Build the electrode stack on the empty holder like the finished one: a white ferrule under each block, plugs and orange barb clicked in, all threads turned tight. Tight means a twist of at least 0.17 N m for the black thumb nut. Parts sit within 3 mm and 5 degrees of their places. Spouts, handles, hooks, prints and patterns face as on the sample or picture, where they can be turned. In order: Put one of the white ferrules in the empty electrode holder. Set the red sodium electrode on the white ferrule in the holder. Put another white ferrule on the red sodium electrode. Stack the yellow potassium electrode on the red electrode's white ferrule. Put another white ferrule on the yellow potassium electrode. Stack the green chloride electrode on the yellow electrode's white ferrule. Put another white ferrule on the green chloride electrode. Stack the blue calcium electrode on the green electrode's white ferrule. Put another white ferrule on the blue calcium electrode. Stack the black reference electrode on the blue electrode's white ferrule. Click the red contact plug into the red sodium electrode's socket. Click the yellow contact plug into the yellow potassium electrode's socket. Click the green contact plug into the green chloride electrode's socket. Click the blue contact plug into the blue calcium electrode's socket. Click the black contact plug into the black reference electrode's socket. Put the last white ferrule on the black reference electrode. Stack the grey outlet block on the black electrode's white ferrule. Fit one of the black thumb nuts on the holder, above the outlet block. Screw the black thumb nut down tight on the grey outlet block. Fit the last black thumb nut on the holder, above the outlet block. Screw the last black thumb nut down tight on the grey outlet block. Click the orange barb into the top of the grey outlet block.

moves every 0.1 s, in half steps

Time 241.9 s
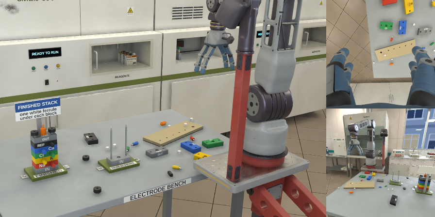C519 R553602670500600500416500445126t518426647i518574647m482574647r482426647e590505590

hold
B500500502
B500499508
B500497517
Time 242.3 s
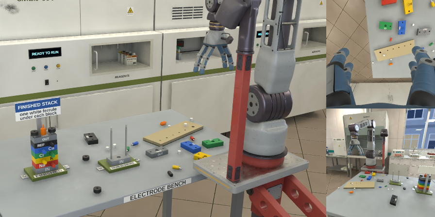C519 R552602669500600500417500444126t518426647i518574647m482574647r482426647e590505590

B500496526
B500495534
B500494542
B499492549
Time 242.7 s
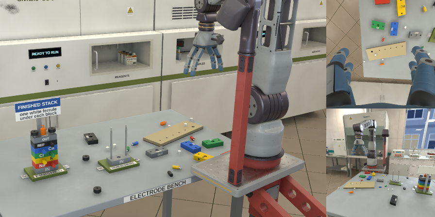C519 R540602661500600500423500436126t518426647i518574647m482574647r482426647e587505588

B499491556
B499489562
B498489568
B497488573
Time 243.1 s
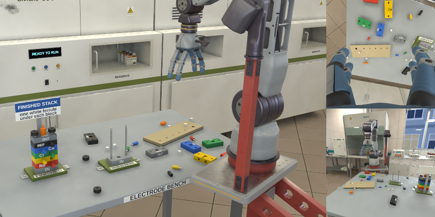C519 R522601645500600500437500423126t518426647i518574647m482574647r482426647e582505582

B496487578
B495486581
B494486583
B493486585
